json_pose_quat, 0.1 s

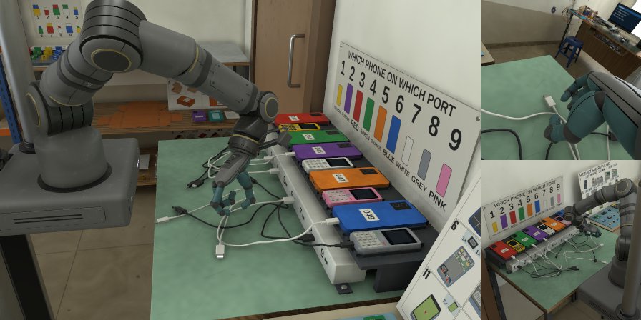R 387 -166 63, 16 -34 -93, -90 -43 0, 15, tips 14 20 90, 14 59 91, 5 36 63. Base. Camera 297 -776 502, 14 88 -46, 99 -15 1
{"arm": {"position": [0.387, -0.166, 0.063], "rotation": [0.101, 0.831, -0.523, 0.161], "gripper": 0.015, "thumb": [0.014, 0.020, 0.090], "index": [0.014, 0.059, 0.091], "middle": [0.005, 0.036, 0.063]}, "base": [0.000, 0.000, 0.000]}

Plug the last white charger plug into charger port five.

{"arm": {"position": [0.372, -0.169, 0.056], "rotation": [0.118, 0.769, -0.611, 0.149], "middle": [0.005, 0.036, 0.062]}}
